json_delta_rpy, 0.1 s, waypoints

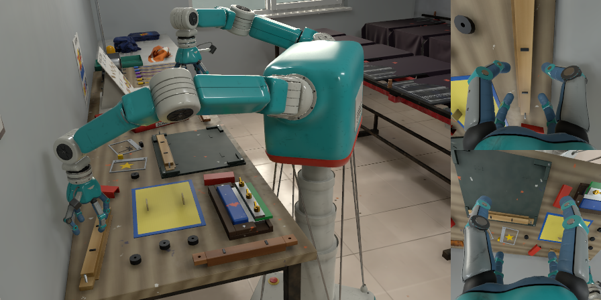R 415 60 292, 0 0 -100, 0 100 0, 126, tips 0 -73 123, 72 0 123, 0 72 123, -72 0 123. L 463 591 77, -1 1 -100, 28 96 1, 68, tips 0 41 123, 41 0 123, 0 -41 123, -41 0 123. Base. Camera -230 1296 672, 36 -84 -41, -93 -37 -6

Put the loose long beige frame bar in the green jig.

{"right": {"position": {"x": 0.0, "y": -0.1, "z": -0.1}}, "left": {"position": {"x": 0.1, "y": 0.0, "z": -5.8}, "rotation": {"roll": 0.1, "pitch": -0.1, "yaw": -0.2}, "thumb": {"thumb_x": 0.0, "thumb_y": -0.8, "thumb_z": -0.8}, "index": {"index_x": 0.4, "index_y": 0.0, "index_z": 0.0}, "middle": {"middle_x": 0.0, "middle_y": -0.4, "middle_z": 0.0}, "ring": {"ring_x": -0.4, "ring_y": 0.0, "ring_z": 0.0}}, "base": {"forward": -1.3, "left": 0.0, "turn_left": 0.0}}
